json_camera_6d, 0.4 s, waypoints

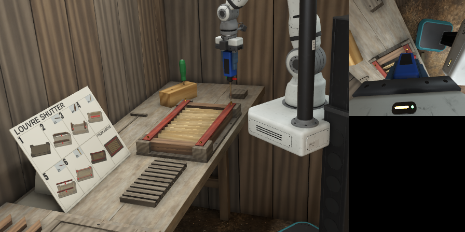R 232 -210 1972, 8 93 36, 71 21 -67, 42. Base. Camera 769, -7 -93 -36
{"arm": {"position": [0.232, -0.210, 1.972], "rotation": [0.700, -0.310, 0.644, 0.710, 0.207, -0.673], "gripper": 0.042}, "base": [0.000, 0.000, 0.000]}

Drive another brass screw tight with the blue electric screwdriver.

{"arm": {"position": [0.233, -0.199, 1.976], "rotation": [0.700, -0.310, 0.644, 0.710, 0.207, -0.673], "gripper": 0.030}, "base": [0.000, 0.000, -0.001]}
